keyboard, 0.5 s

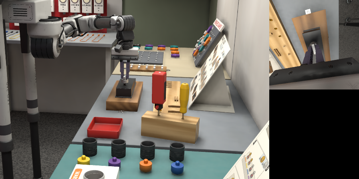R -32 421 1632, 1 100 0, -100 1 8, 11. Base. Camera 1405, 1 28 96, 100 -2 0

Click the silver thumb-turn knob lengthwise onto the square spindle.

> f6 w1 x10
